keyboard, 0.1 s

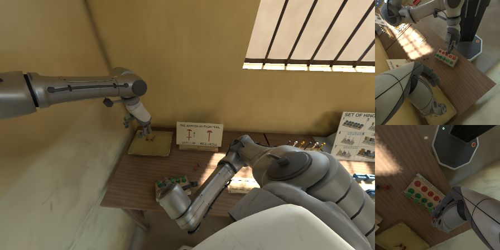R -101 639 294, -35 38 85, -2 91 -42, 2, tips 17 39 134, 26 57 136, 6 58 135, -11 46 60. L -238 448 442, -52 85 10, -83 -53 17, 55, tips 13 -15 134, 25 -86 136, 7 -86 135, -11 -44 71. Base. Head -34 43. Camera 1602, 0 68 73, 100 0 0

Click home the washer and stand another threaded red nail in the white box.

R> a2 s1 i4 q4 l1 x2
